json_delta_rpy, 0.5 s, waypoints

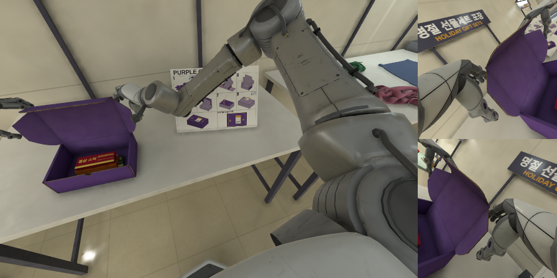R 733 -6 1012, 49 21 -85, 75 39 53, 86, tips 10 0 134, 25 102 136, 7 102 135, -12 102 131. L 807 328 1013, 36 -40 -84, -52 67 -54, 86, tips 10 0 134, 25 -102 135, 6 -102 135, -11 -102 132. Base. Head -27 46. Camera 128 -36 1386, 61 -32 -72, -46 -89 0

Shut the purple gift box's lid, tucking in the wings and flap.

{"right": {"position": {"x": -0.3, "y": 25.5, "z": 26.5}, "rotation": {"roll": 3.3, "pitch": 8.9, "yaw": 10.3}, "thumb": {"thumb_x": -0.3, "thumb_y": -0.5, "thumb_z": 0.0}, "index": {"index_x": -0.1, "index_y": 0.8, "index_z": 0.2}, "middle": {"middle_x": 0.0, "middle_y": -0.2, "middle_z": 0.0}, "ring": {"ring_x": 0.0, "ring_y": 0.1, "ring_z": 0.0}}, "left": {"position": {"x": -11.0, "y": -23.2, "z": 25.4}, "rotation": {"roll": 1.3, "pitch": 9.5, "yaw": -10.4}, "grip": 0.82, "thumb": {"thumb_x": -0.3, "thumb_y": 0.1, "thumb_z": 0.0}, "middle": {"middle_x": 0.0, "middle_y": 0.8, "middle_z": -0.7}, "ring": {"ring_x": 0.2, "ring_y": -0.4, "ring_z": 0.0}}, "base": {"forward": 0.1, "left": 0.0, "turn_left": 0.0}, "head": {"pan": 0.1, "tilt": 0.0}}
